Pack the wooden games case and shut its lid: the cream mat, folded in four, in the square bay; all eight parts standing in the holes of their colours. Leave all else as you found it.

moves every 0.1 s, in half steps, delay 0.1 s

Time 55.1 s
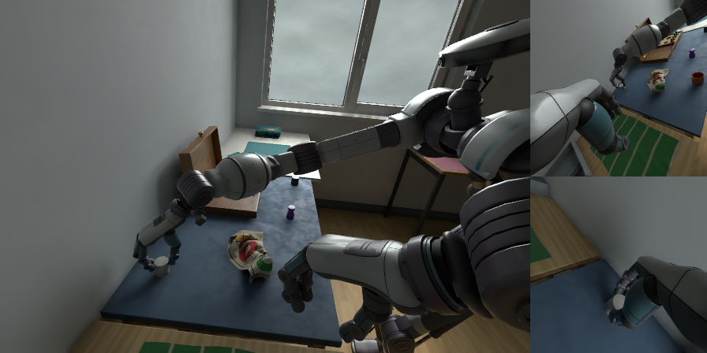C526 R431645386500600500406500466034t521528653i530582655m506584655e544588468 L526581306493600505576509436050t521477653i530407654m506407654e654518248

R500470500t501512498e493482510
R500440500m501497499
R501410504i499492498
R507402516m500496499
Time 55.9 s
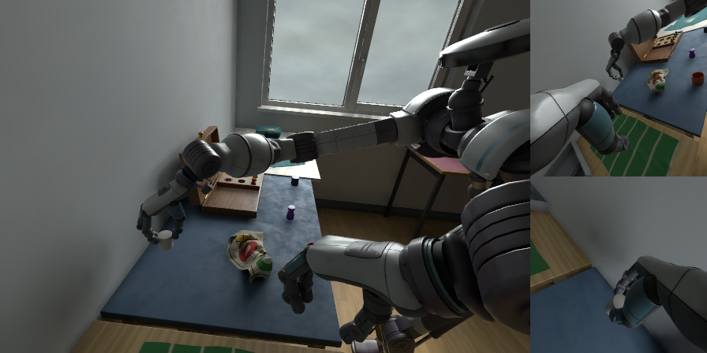C526 R437623396499600500405499469032t521530653i530581655m505584655e543583488 L526581305493600506576509436050t521477653i530407654m506407654e654518248

R554502603500510497500e534524611
R555504602501510499500m500495499e538520607
R556504599500508497500e543516603
R554502600500508497500e546512600
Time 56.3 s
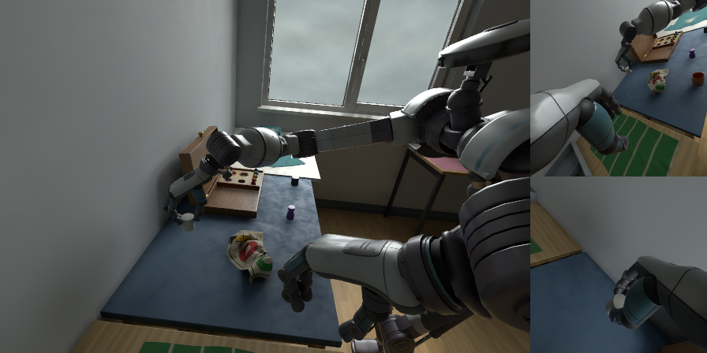C526 R448623417499600500403499475032t521531653i531582655m506584654e551587511 L526581306493600506576509436050t521477653i530407654m506407654e654518248

R553502605500510497500e549512595
R553502605500510497500e551510592
R550502605500510497500e554504589
R544504604501510499500e556500585
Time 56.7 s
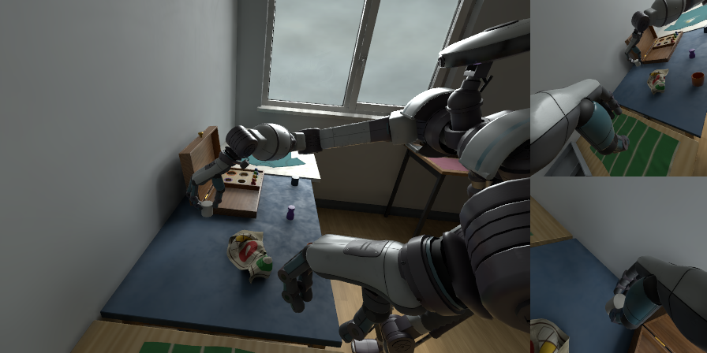C526 R458623435499600500402499481032t521531653i531581655m506584655e558589526 L526581306493600506576509436050t521477653i530407654m506407654e654518248

R538504607501510499500e559498582
R535504610500510497500e559492579
R531502611500512497500
R527500612499512499500
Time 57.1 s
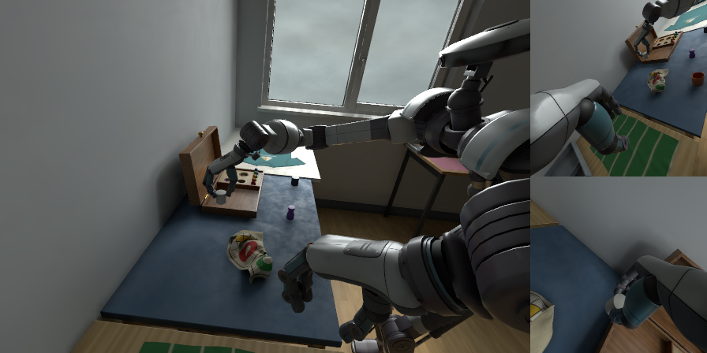C526 R466623457499600500401499488032t521531653i531581655m506584655e571588543 L526581306493600506576509436050t521477653i530407654m506407654e654518248

R521500612500512500500
R518502612501512499500e558484561
R517502611501512499500e557478557
R518500612501512499500e559478554
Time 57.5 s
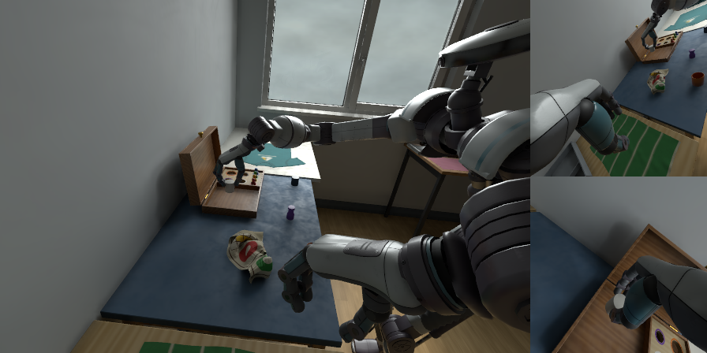C526 R471623480499600500400499497032t521531653i531581655m506584655e583586557 L526581306493600506576509436050t521477653i530407654m506407654e654518248

R518500612500512500500t502514497e558478550
R518502612499512499500
R517500614501514499500
R516498612501514499500
